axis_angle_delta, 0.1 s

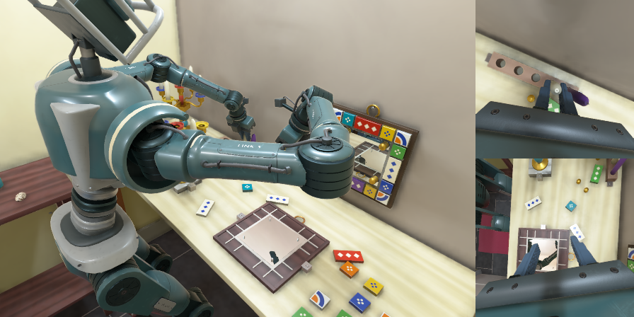R 417 -224 242, -12 41 -90, 96 26 0, 61. L 625 133 87, 40 8 -91, 20 -98 0, 18. Base. Camera -180 -712 707, 57 63 -53, 75 -66 1

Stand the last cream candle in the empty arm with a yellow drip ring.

right position: 0.0 0.0 0.0
left position: 0.0 0.0 0.7; gripper: 1.2
